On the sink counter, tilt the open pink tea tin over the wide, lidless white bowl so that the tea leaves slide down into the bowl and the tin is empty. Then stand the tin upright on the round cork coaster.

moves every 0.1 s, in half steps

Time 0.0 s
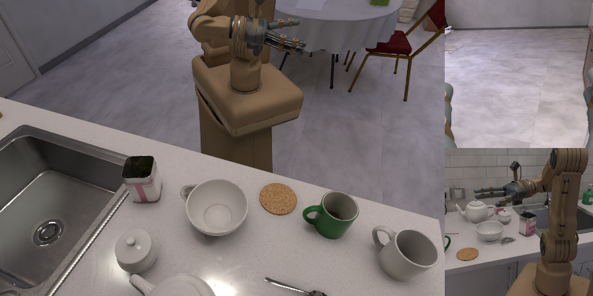C546 R543570411599507491491505401106t500437622i510562623m490562623e514540453

R499500496
R492504494501504502500
R480510488504508505500
R459520479506516508500
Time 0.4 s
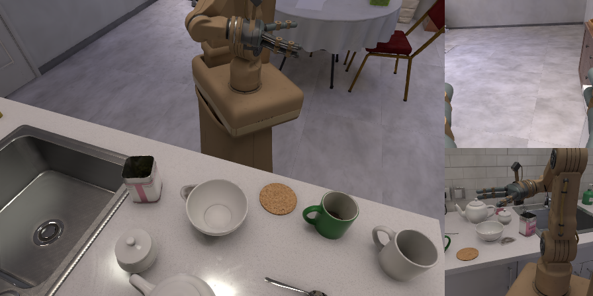C546 R541571410599509488488506401106t500437622i510562623m490562623e513540452

R440528471509526514500
R429532468510530515500
R424536467510532515500
R421538467510534515500
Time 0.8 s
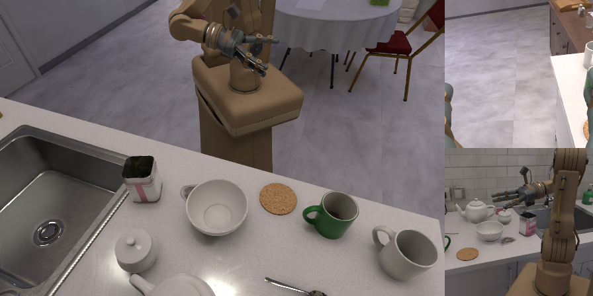C546 R523579402591522466463510408106t500437622i510562623m490562623e509540450

R421538467511534514500
R420536465511534514500
R417536462509534514500
R417538462509534514500
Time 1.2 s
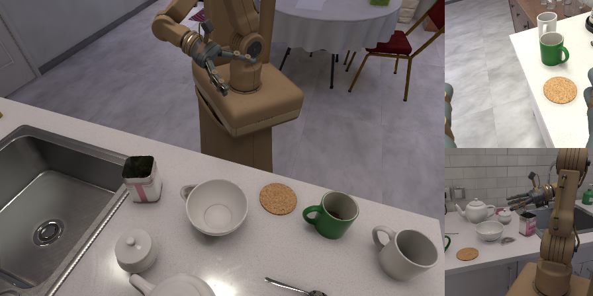C546 R505587395578533447440512421106t500437622i510562623m490562623e502542448

R417540462510536512500
R415540463510536512500
R415538463510536512500
R415538463507538512500
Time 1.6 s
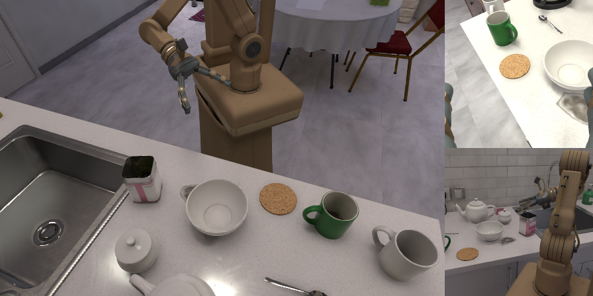C546 R486596387559543431421512440106t500437622i510562623m490562623e495545446

R415540463507538512500
R415540463507538512500
R416540461506538511500
R416540461508538509500
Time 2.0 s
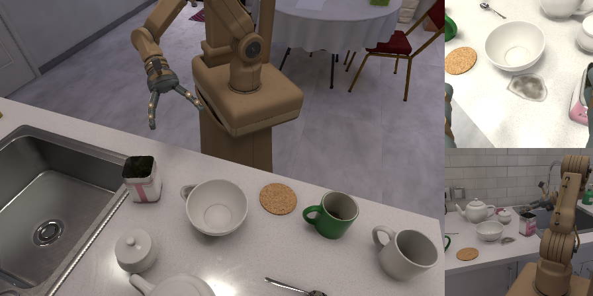C546 R467605379535550421407508464106t500437622i510562623m490562623e489548443

R414540462506538511500
R413540460506538511500
R416540461506536511500
R429532468505532509500
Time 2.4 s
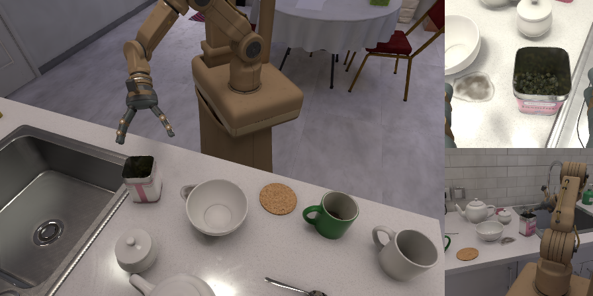C546 R447614371510556417401503490106t500437622i510562623m490562623e483554439

R450522477504524507500
R473512486504514505500
R491504492
hold
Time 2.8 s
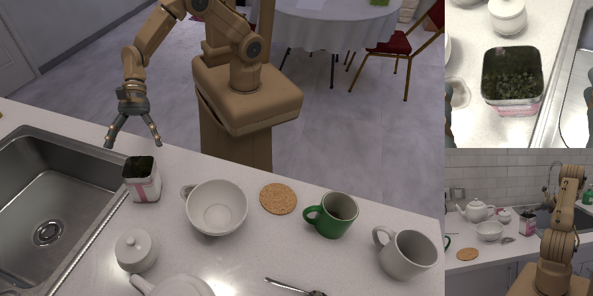C546 R442617368502557418400501498106t500437622i510562623m490562623e481556437

hold
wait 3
R502500496
hold
hold
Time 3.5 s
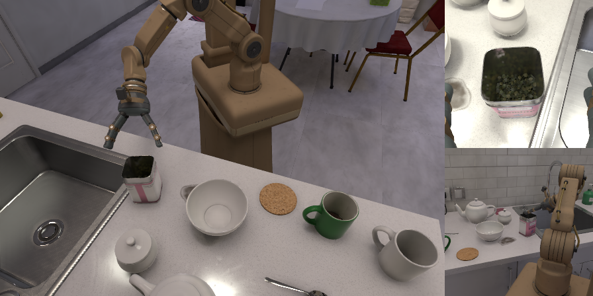C546 R442617368501557418400500499106t500437622i510562623m490562623e481556437

R503504497
R505520493t500506500i500494500m500494500
R508538488t500512500i500488500m500488500
R509558477
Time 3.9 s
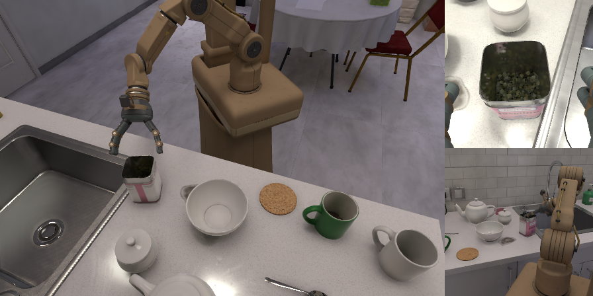C546 R443621367501557418400500499101t500442623i510557624m490557624e480558435

R507572468t500510499i500490499m500490499
R504570471t500507500i500489500m500489500
R502558477t500506500i500489500m500489500
R501540486t500506500i500488500m500488500
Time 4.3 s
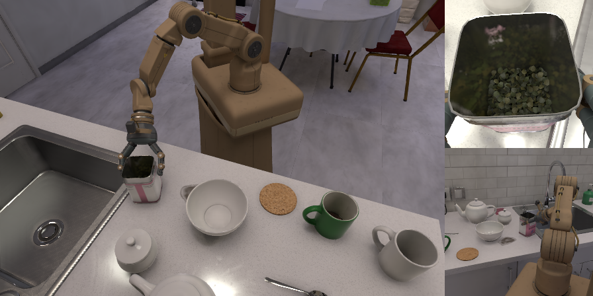C546 R444637361502557418400501498075t500453623i510542623m490542623e476567429

R502524493t500506500i500496500m500496500
R503512497i500496500m500495500
R502504499t500505501i500494500m500494500
Rt500515500i500485499m500485499
Rt500525498i500479497m500479497
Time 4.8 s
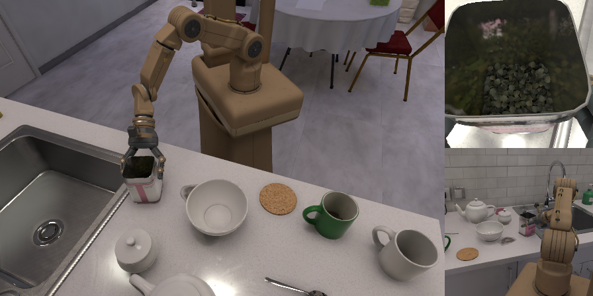C546 R444639361501557418400500499069t500455623i510538623m490538623e475569428

R502498499i500480498m500480498
R503484497t500529496i500476496m500477496
R506466495
R518442493500500497500
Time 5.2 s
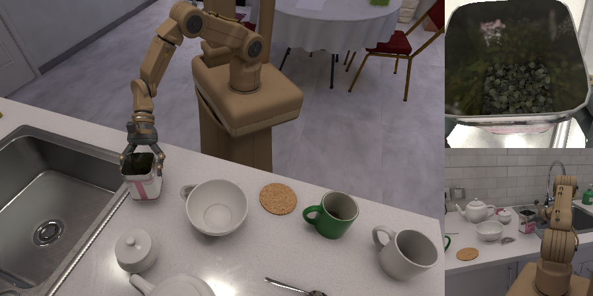C546 R445634360501557418400501499068t500456622i510538623m490538623e476567429

R535422492501502494500m500476496
R554420487501504486500
R572426480502506477500
R583438475504506473500
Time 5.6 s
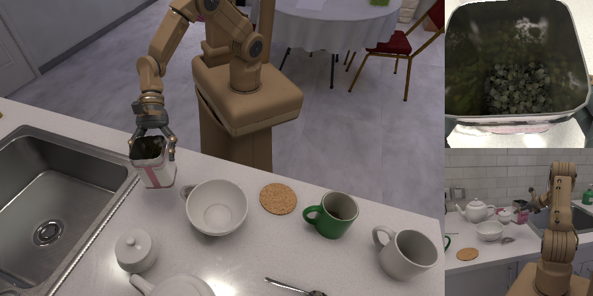C546 R458616357505558419401513503068t500456622i510538623m490538623e487555431

R589452473506506472500
R595464474504506471500
R599476473504506471500
R601486471504506473500
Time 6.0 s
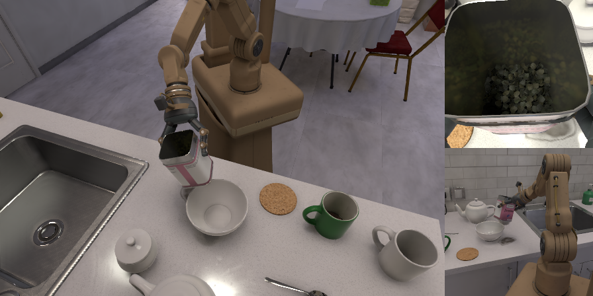C546 R480609351513559421406533509068t500456622i510538623m490538623e498548433

R602494470504506473500
R602504470504506471500
R601514471504506471500
R598524474506506472500
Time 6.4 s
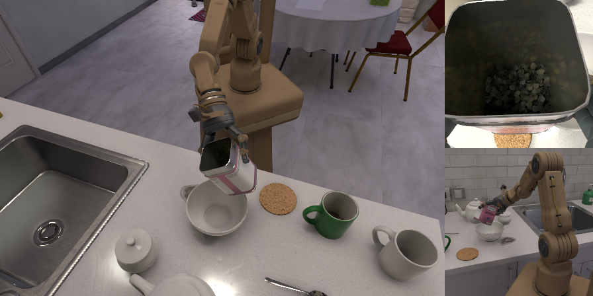C546 R502611345521559422416551516068t500456622i510538623m490538623e505547431

R592532476506506472500
R570530481502506477500
R542524488503504485500
R519514495
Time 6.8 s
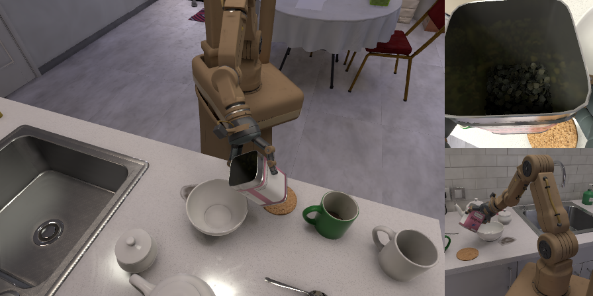C546 R516616342526557422425562521068t500456622i510538623m490538623e509549426

R505504496500500497500
hold
hold
hold
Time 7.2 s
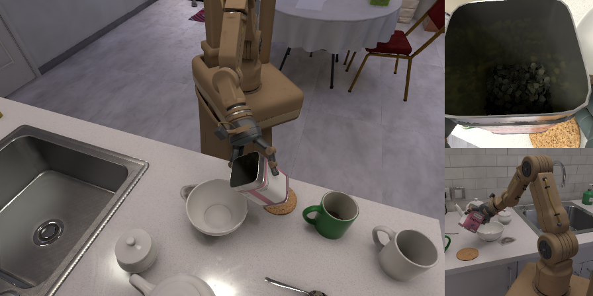C546 R516616342527557422425563520068t500456622i510538623m490538623e510549425

hold
hold
R497500500
hold
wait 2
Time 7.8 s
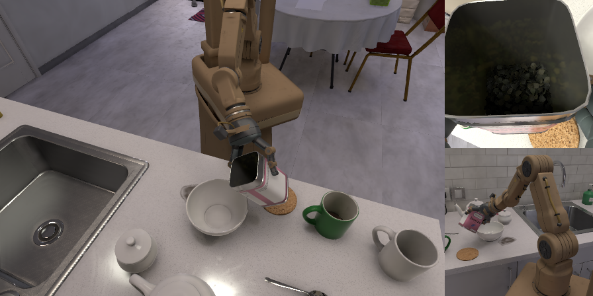C546 R516616342527557422425563520068t500456622i510538623m490538623e509549425

R500504497502504493500
R503506495504510486500
R504508492506514479500
R502508490507518474500
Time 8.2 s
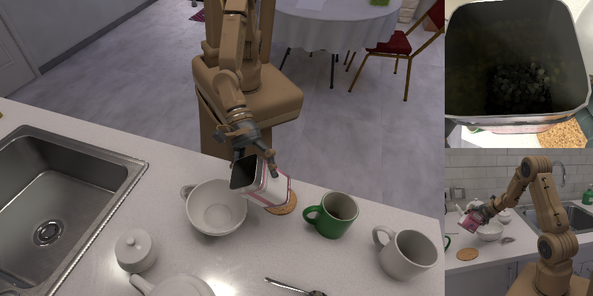C546 R517618341527557422433569527068t500456622i510538623m490538623e509550424

R500508490507520471500
R498508488506520469500
R497506490504520471500
R497504490504520471500
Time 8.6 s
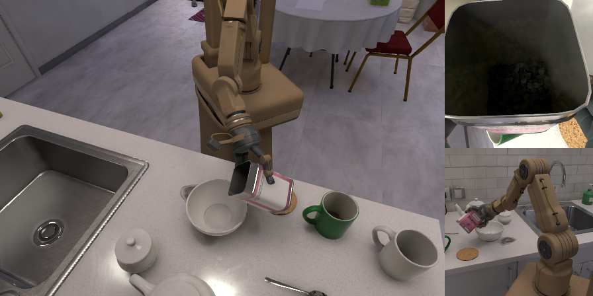C546 R516619339528554421455580539068t500456622i510538623m490538623e509552422

R495504488503520469500
R494504489503518469500
R492502491503518469500
R490502490502518467500
